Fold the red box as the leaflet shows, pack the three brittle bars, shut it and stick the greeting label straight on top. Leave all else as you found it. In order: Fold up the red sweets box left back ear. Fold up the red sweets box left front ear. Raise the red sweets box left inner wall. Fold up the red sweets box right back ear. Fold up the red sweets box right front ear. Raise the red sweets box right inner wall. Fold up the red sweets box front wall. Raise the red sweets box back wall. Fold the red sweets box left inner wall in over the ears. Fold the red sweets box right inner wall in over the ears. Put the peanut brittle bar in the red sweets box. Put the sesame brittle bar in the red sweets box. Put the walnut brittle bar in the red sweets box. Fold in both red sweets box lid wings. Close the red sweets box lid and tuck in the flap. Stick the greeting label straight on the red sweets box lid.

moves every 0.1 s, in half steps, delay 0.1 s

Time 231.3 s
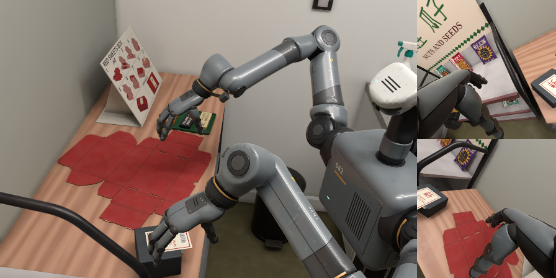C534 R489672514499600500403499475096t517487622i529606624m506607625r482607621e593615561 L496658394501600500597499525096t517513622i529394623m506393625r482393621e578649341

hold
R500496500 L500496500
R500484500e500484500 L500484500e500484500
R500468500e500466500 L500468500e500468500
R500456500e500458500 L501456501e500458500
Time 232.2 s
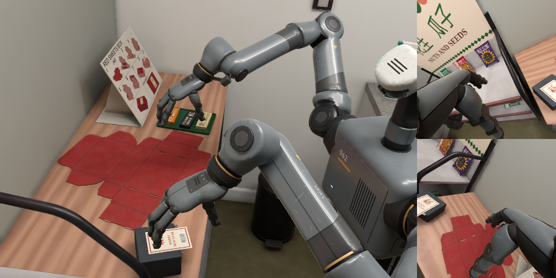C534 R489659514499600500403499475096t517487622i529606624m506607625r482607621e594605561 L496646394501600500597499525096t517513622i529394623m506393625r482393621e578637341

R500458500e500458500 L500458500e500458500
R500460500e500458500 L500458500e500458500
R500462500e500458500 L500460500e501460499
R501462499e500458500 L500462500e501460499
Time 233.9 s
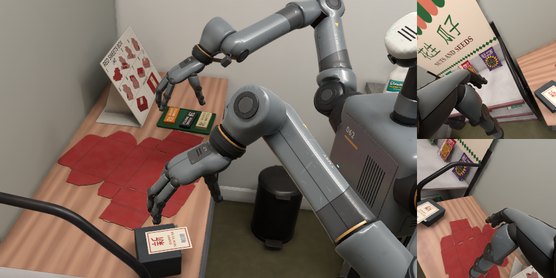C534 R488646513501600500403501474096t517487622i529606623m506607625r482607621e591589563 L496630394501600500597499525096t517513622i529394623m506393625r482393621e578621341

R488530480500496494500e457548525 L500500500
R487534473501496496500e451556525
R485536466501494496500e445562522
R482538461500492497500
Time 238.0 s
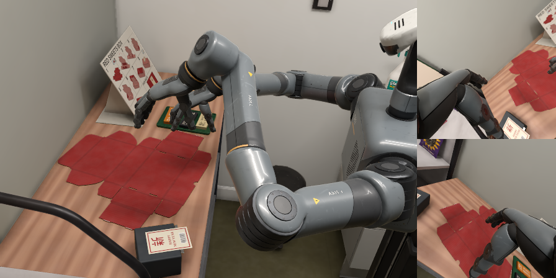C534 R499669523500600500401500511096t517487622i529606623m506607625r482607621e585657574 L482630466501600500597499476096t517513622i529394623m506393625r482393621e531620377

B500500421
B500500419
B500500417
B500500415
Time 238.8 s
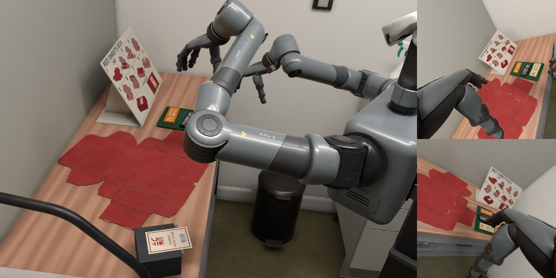C534 R548669578500600500418500558096t517487622i529606623m506607625r482607621e647657581 L505630536501600499573499432096t517513622i529394623m506393625r482393621e505620434

B500500416
B500500417
B500500418
B500500420
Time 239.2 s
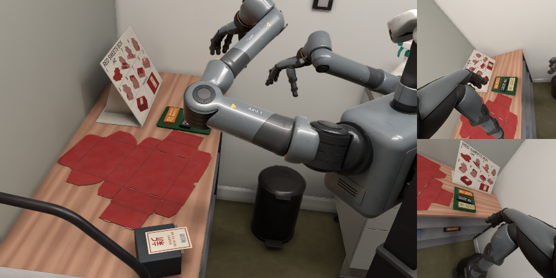C534 R581669595500600500435500576096t517487622i529606623m506607625r482607621e678657573 L529630565501600499554499416096t517513622i529394623m506393625r482393621e503620466

B500500423
B500500426
B500500429
B500500432
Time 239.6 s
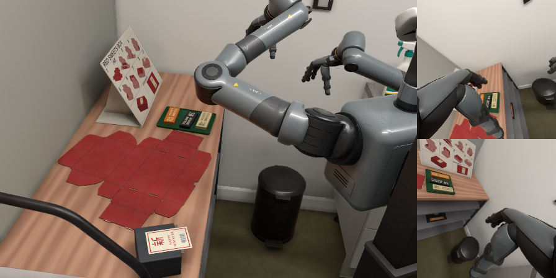C534 R611669602500600500452500588096t517487622i529606623m506607625r482607621e704657558 L554630583500600499535499406096t517513622i529394623m506393625r482393621e509620496

B500500436
B500500440
B500500445
B500500449
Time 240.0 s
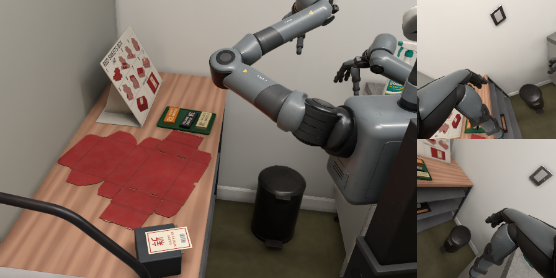C534 R643669603500600500473500596096t517487622i529606623m506607625r482607621e722657541 L583630597500600499514499401096t517513622i529394623m506393625r482393621e519620519

B500500454
R497500500 L497500500 B500500459
B500500465
B500500470
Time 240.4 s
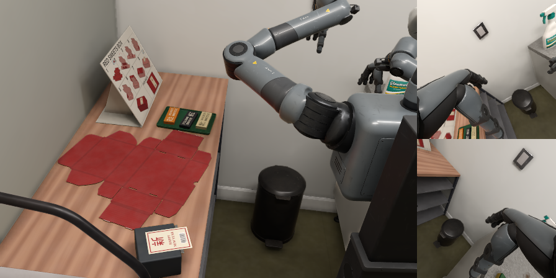C534 R661669600500600500485500599096t517487622i529606623m506607625r482607621e733657527 L601630601500600499501499400096t517513622i529394623m506393625r482393621e529620534

B500500475
L499500499 B500500480
B500500486
R497498500 L496500499 B500500492
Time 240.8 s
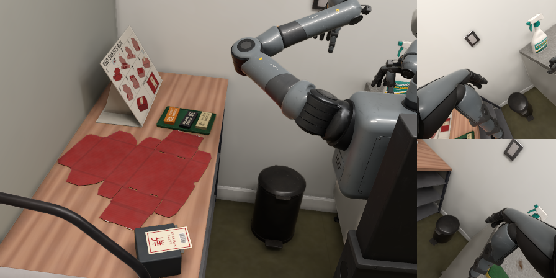C534 R673669597500600500494500600096t517487622i529606623m506607625r482607621e739657519 L613630603500600499493499400096t517513622i529394623m506393625r482393621e536621542

B501500498
R497500500 B508500500
B519500501
B531500500
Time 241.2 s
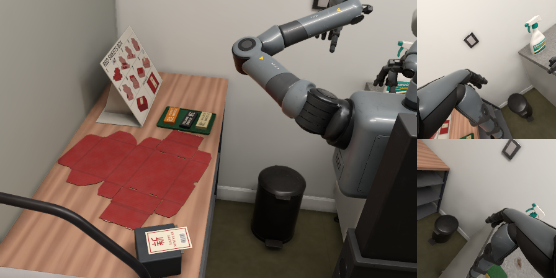C534 R674669597500600500494500600096t517487622i529606623m506607625r482607621e739657519 L614630604500600499492499400096t517513622i529394623m506393625r482393621e537621544

B541500500
B549500499
B555500499
B559500499
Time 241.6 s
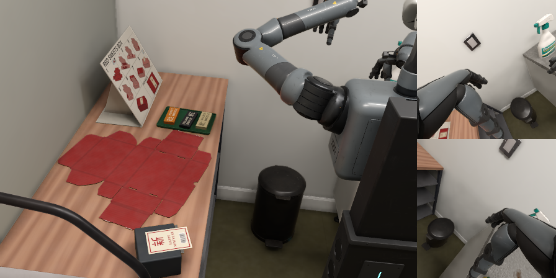C534 R676669618500600500495500600096t517487622i529606623m506607625r482607621e741657535 L616630625500600499492499400096t517513622i529394623m506393625r482393621e538621561

B561500499
L501500501 B559500499
B555500499
B549500500
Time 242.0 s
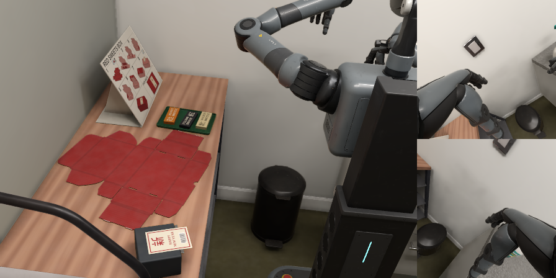C534 R678669641500600500495500600096t517487622i529606623m506607625r482607621e743657561 L618630648500600499491499400096t517513622i529394623m506393625r482393621e541621588

B542500500
B532500500
B520500500
B508500500
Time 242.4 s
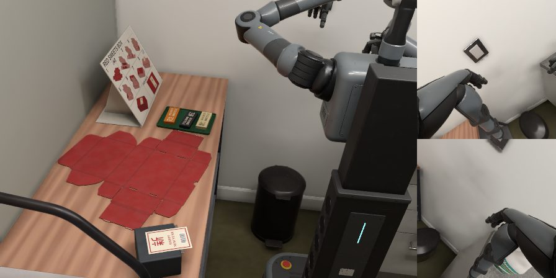C534 R680670660500600499495501600096t517487622i529606623m506607625r482607621e745657580 L620630667500600499491499400096t517513622i529394623m506393625r482393621e542621607

B501500503
B499500509
B500500517
B500500525
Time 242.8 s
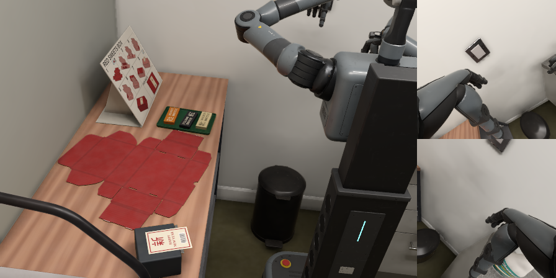C534 R678669661500600500493500600096t517487622i529606623m506607625r482607621e745657583 L618630667500600499493499400096t517513622i529394623m506393625r482393621e542621608

R497502506 B500500531
R496500501 L496500501 B500500537
B500500543
L499498496 B500500549
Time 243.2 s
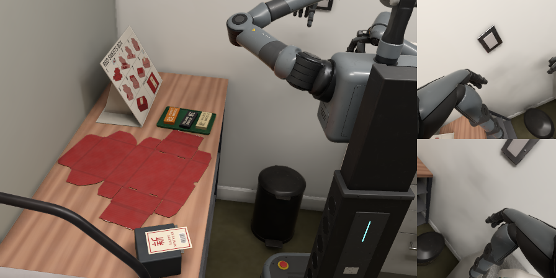C534 R663669666500600500483500599096t517487622i529606623m506607625r482607621e738657593 L603630666500600499503499400096t517513622i529394623m506393625r482393621e534621599

B500500555
B500500560
R497500500 L497500500 B500500564
B500500568
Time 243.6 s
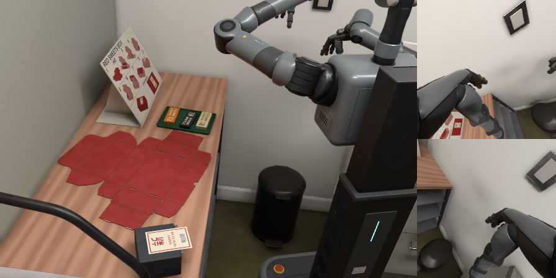C534 R638669668500600500467500594096t517487622i529606623m506607625r482607621e725657609 L579630658500600499520499402096t517513622i529394623m506393625r482393621e523621581

B500500573
B500500576
B500500579
B500500581
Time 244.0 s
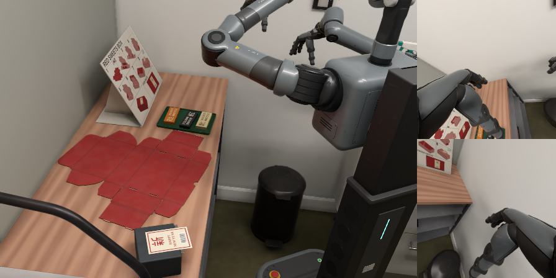C534 R610669666500600500449500586096t517487622i529606623m506607625r482607621e704657626 L553630645500600499539499408096t517513622i529394623m506393625r482393621e513621556

L500500497 B500500583
B500500584
B500500584
B500500584
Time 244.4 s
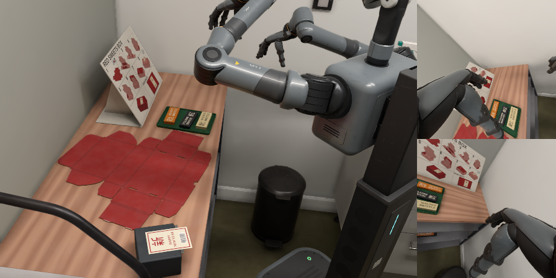C534 R570669653500600500427500568096t517487622i529606623m506607625r482607621e676657640 L522630617501600499563499422096t517513622i529394623m506393625r482393621e508621524

R500500500500498500500 B500500583
B500500582
B500500580
B500500577
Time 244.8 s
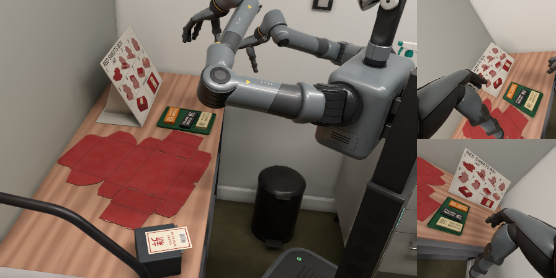C534 R539669633500600500412501547096t517487622i529606623m506607625r482607621e645657647 L502630585501600500580499440096t517513622i529394623m506393625r482393621e512621492

B500500574
B500500570
R503500500 L501498501 B500500566
B500500561
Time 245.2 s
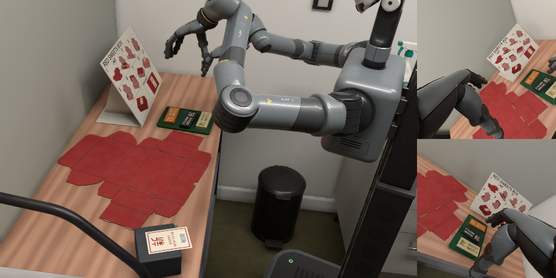C534 R517669609500600500404501527096t517487622i529606623m506607625r482607621e616657646 L491630554501600500591499460096t517513622i529394623m506393625r482393621e522621465

B500500556
L501500501 B500500550
B500500544
B500500538
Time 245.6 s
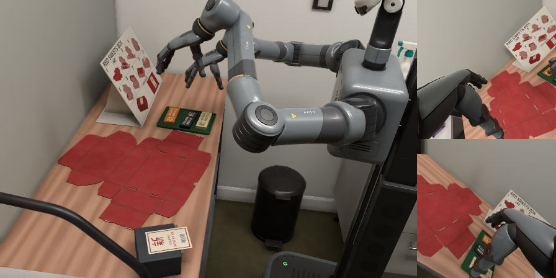C534 R506669590500600500401500512096t517487622i529606623m506607625r482607621e595657641 L488630533501600500596499474096t517513622i529394623m506393625r482393621e533621446

R501500504 B500500532
L500500503 B500500526
B500500519
B500500512
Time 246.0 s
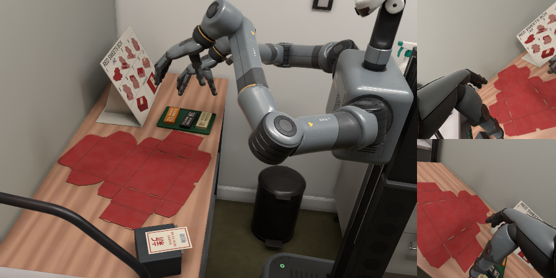C534 R499669576500600500400500501096t517487622i529606623m506607625r482607621e584657636 L488630517501600500599499484096t517513622i529394623m506393625r482393621e541621436

R501498501500502500500 L501500504
hold
R501500501 L501498501
hold
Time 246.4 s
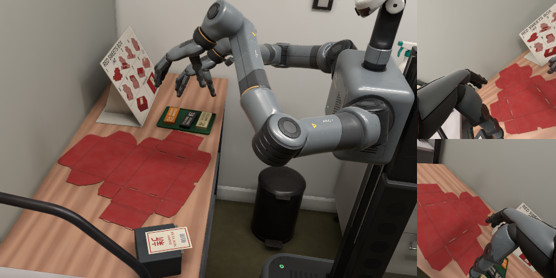C534 R498669574500600500400500500096t517487622i529606623m506607625r482607621e581657635 L488630515501600500599499486096t517513622i529394623m506393625r482393621e543621434

hold
hold
L497500500
L486502503501502501500e494514506
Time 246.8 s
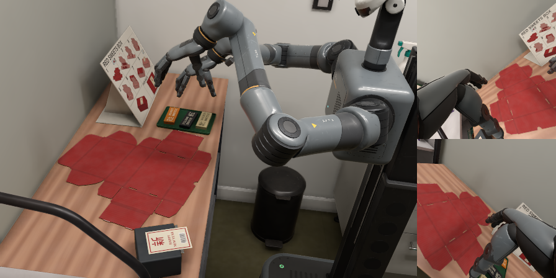C534 R499669574500600500400500500096t517487622i529606623m506607625r482607621e581657635 L488630515501600500599499486096t517513622i529394623m506393625r482393621e543621434

L462504508503508506500e488528516
L434514505506510508500e482554524
Re499500499 L407532499506510508500e479576536
L387558485503510508500e482594544
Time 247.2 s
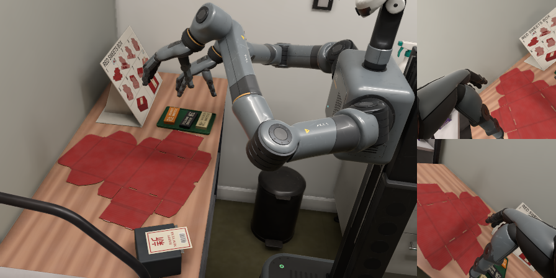C534 R499669574500600500400500500096t517487622i529606623m506607625r482607621e581657635 L477632516497600503598504480096t517513622i529394623m506393625r482393621e541627438

L378592465500508508500e491612550
L383632445493504504500e504622554
L403670428487500499500e518624553
L429698420483498492500e529616550
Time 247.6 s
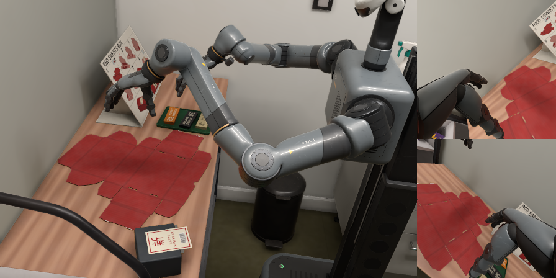C534 R498669574500600500400500500096t517487622i529606623m506607625r482607621e581657635 L452655507494600501597506475096t517513622i529394623m506393625r482393621e538650449

L461704423479500488500e537602548
L491684435480502486500e537582539
L508644452483502489500e533560526
L511588472489502492500e521534515
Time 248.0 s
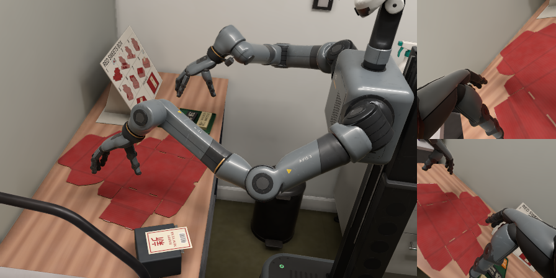C534 R498669574500600500400500500096t517487622i529606623m506607625r482607621e581657635 L445696492504599488596493474096t517513622i529394623m506393625r482393621e545671459

L507536490494500497500e509514508
L503508497
hold
L500498500
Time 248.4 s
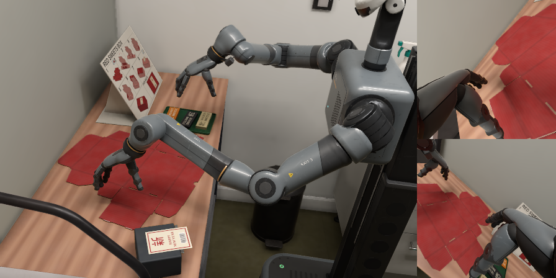C534 R498669574500600500400500500096t517487622i529606623m506607625r482607621e581657635 L447704489506599484596490474096t517513622i529394623m506393625r482393621e548676461

hold
hold
R494518503501512499500 L500506500
R489540506504522496500 L500514500500498500500
R480560512503526494500 L499522501
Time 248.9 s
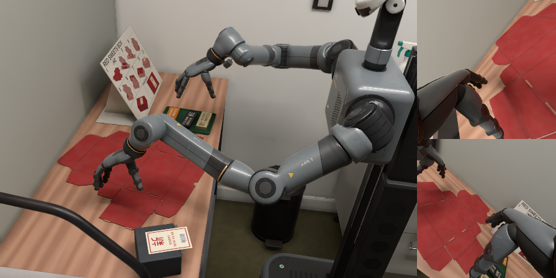C534 R498671575501600500400501504096t517487622i529606623m506607625r482607621e581657634 L447704489506598484596490474096t517513622i529394623m506393625r482393621e548676461

R475572517503528494500 L499526501500498500500
R473578519504526496500 L500528503
R473578519504526496500 L500526503500498500500
R473578519503526494500 L499526501
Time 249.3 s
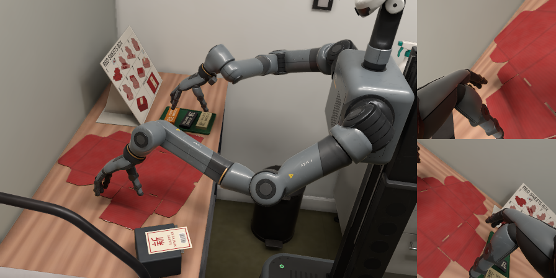C534 R493686578506600502403505524096t517487622i529606623m506607625r482607621e579662631 L446710489507598484596490476096t517513622i529394623m506393625r482393621e549677462

R473578519504526496500 L499528501500498500500
R471578519506526494500e484516473 L497528503500498500500
R469578520504528496500e481514471 L496526504500498500500
R468576519504528496500 L493524507500498500500
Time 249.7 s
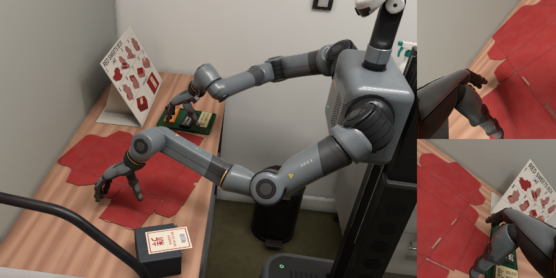C534 R486705583512599504412509546096t517487622i529606623m506607625r482607621e576667625 L446717490507598484597489477096t517513622i529394623m506393625r482393621e550678463

R469576515504526496500 L493524507500498500500
R469560506504526496500 L494518506
R473546496504524496500 L496514504500498500500
R484532493501514499500 L497518503
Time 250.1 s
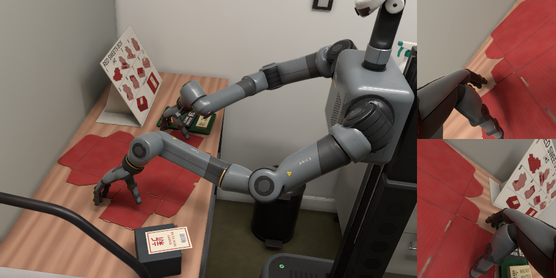C534 R480719586516599504422511561096t517487622i529606623m506607625r482607621e571670616 L445721491507598484597489479096t517513622i529394623m506393625r482393621e549678465

R497528497 L499524501
R500524500 L501526501
R501524499 L503522503
R501522499 L500516500
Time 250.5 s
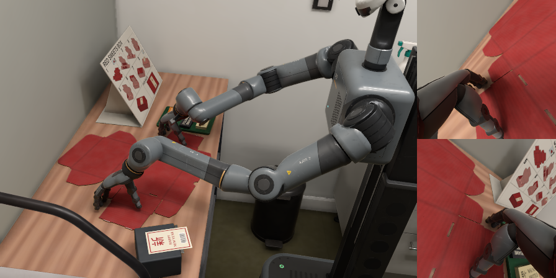C534 R478725585516599504426510566096t517487622i529606623m506606624r482607621e569672611 L444726492507598484597490479096t517513622i529394623m506393624r482393621e549678467

hold
R500520500
R500520500497500494500
Rm500501501
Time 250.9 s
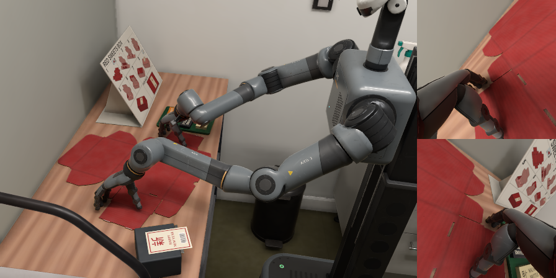C534 R478725585514599505426507567096t517487622i529606623m506607624r482607621e569672610 L445726492506599484597491479096t517513622i529394623m506393624r482393621e549678467

hold
R501518499m500501502 L501510501
R505514489 L511512505
R511510480 L524512510m500501501
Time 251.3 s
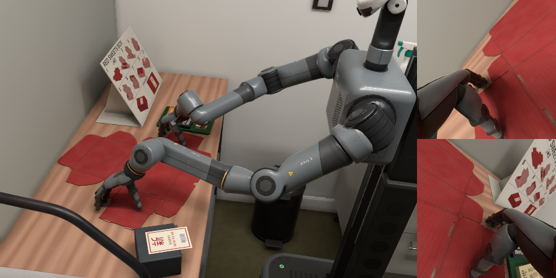C534 R478725584514599506426507567096t517487622i529606623m506608624r482607621e569672610 L445726492506599484597491480096t517513622i529394623m506391624r482393621e550679466

R524510478 L540512502m500503501
R537510482m500494501e517508520 L551510488
R548510485496496496500m500491502 L563510478500502494500m500506502
R555510486496494496500m500490502 L573510473500504494500i500502501m500507502
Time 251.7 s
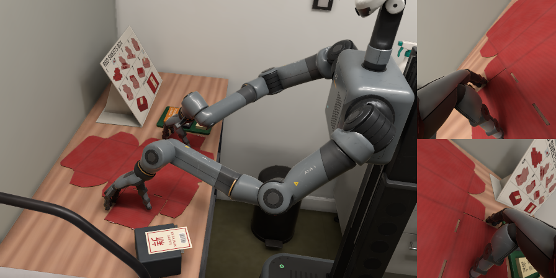C534 R484725581515599505426507567096t517487622i529607623m506613624r482607621e570673612 L454727492505599485597492479096t517513622i529393623m506389624r482393621e556685462

R558508486496492493500i500498501m500490502 L579510471499504496500
R559510488496488493500m500490502 L579510471497506494500m500508502
R558510489497484494500m500490502 L579510468498508493500
R558510492497480494500m500490502 L577510466498512493500m500508502
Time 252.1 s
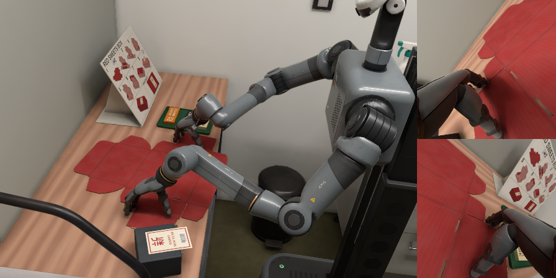C534 R495725578514599506421508561096t517487622i529606623m506610624r482607621e577676618 L470727486503599484596493475096t517513622i529394623m506391624r482393621e569694453

R555510495497476494500 L574510466498514493500m500508501
R549510498497470494500m500491502e536490540 L570510468498516493500
R542510502497466494500 L563510469498520493500
R535510507498466493500 L553510471498522493500
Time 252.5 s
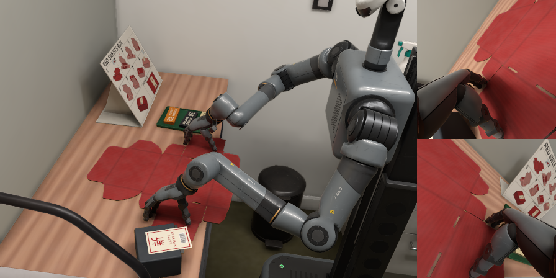C534 R505725577512599509410507544096t517487622i529606624m506607625r482607621e585676626 L485726480502599484593492464096t517513622i529394623m506394624r482393621e583698444

R526510505498470493500 L546510472498522493500
R517510505497476494500m500493501 L538510475497522494500
R513512504497480494500 L529512478497522494500
R511512505498478493500 L524510478498522493500
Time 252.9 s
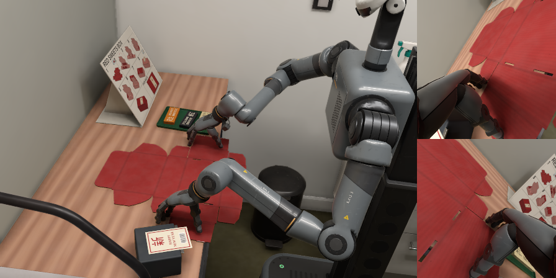C534 R509725579511599512404507526096t517487622i529606624m506606625r482607621e591673632 L493726475499599483587492451096t517513622i529394623m506394624r482393621e593698437

R510510507498472493500m500494501 L518510481498520493500m500505502
R507510510497466494500i500500499 L513510487497518494500m500504502
R504510510497466494500i500501500m500495501 L508512491
R502510510498470493500i500501500m500497501 L504512496
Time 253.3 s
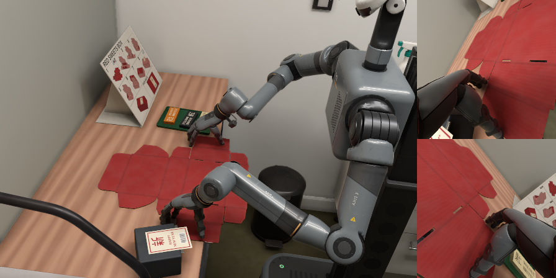C534 R510725581508599514400508503096t517487622i529605623m506604625r482607621e595669637 L496726472497599483578492438096t517513622i529394623m506392625r482393621e595696432

R503510506498482493500m500498501
Rm500500501 Lm500507501
Ri500499500m500501501
Rm500502501
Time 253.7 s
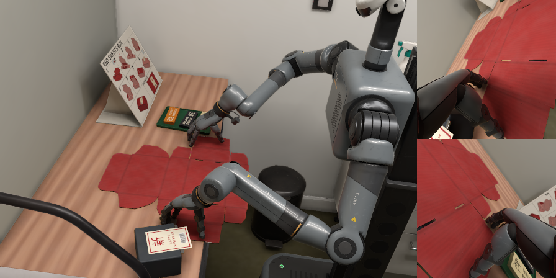C534 R510725582507599515401508493096t517487622i529606623m506603625r482607621e597667639 L496726471497599483578492438096t517513622i529394623m506392625r482393621e596695432

R501508499t500503501i500497501m500497500r500497500 L503508497t500497501i500503501m500507501r500503500
R499492499t500508502i499494501m500496500r501492500 L499490499t500492502i499508501m500510500r501508500
R494474494499496496500t500511501i499494500r501489500 L493472499500504494500t500489501i499511501m500512500r501512500
R498472476496486499500t500508501i500497500m500496500r500495500e490482504 L487470504508512500500t500489501i499512501m500511500r501512500
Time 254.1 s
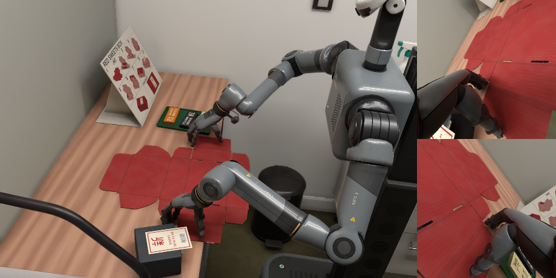C534 R510724582509599514401510493090t517492623i528598626m506600625r483601621e596666639 L496725471498599483577491437091t517508623i528400625m506400625r483399621e595695431

R509482453494474500500m500496500r500496500 L489482511516520504500t500488500i499512500m500512500r501512500
R519492429492468500500i500499499 L485488516520526505500t500497500i500501500m500501500r500505500
R521494412492468500500t500507501i500498500m500499500 L479490516521526507500t500489501i500505500m500502500r500505500
R520494408490470502500t500501500i500501500m500499500 L475490517521526507500t500498500i500501500m500502500r500502500
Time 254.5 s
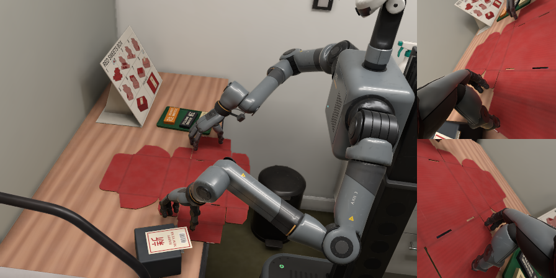C534 R511720572506599512403509476082t517498624i528596625m506596625r483596621e594665639 L493721474495600494568499427069t517497624i527411625m506410625r484411621e592694430

R521492406490470502500t500503500i500499500 L475492517521526507500t500497500i500503500m500505500r500503500
R521496406492470500500t500510501i500493501m500496500 L478490517523526505500t500499500i500503500m500505500r500502500
R520498411490470502500t500499500i500501500m500500499e470512474 L478490517523524505500t500487499i499507499
R515510436490470502500t500495499i500501499 L476492516521524507500t500500499i500500499
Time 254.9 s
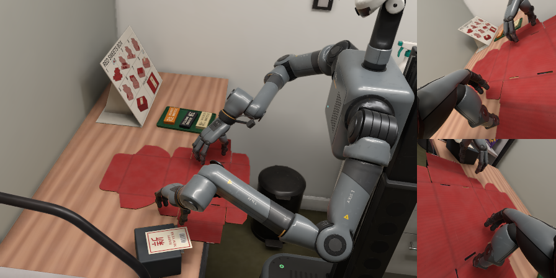C534 R516719551504600507412506454074t517504624i528593625m506594625r483595621e588669633 L488719479491599512552515416063t517493624i527413625m506413625r484414621e587692431

R508522466492472503500m500502500 L476496516521526507500t500494500i500504500m500503500
R504530487494482500500 L476498516521526507500t500506500i500498500m500500499
R503530497 L478498514521524507500t500504500m500499500
R500530500 L480504514523526505500
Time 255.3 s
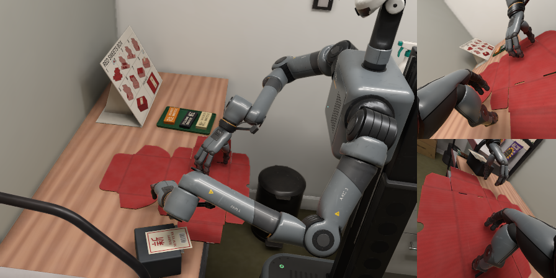C534 R518724542502600501422503437080t517499623i528594625m506595625r483595621e586670631 L482717483490594532532534411056t517489624i527417625m506416624r484415621e579691434

R500528500 L480508512521526507500
R503526503 L483506509521524507500
L489506506520524505500
R501522504503500494500 L494504503511514503500
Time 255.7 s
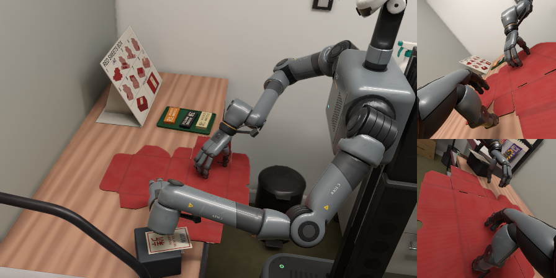C534 R517726541499600500422499437079t517499623i528594624m506593623r483595621e587672631 L479718486493587550513550414060t517491624i527415624m506415625r484415621e570688439

R503522503m500503502 L496502499
Ri500501500
Rm500504502 L499500499500500500500
Rm500504502 L497502500
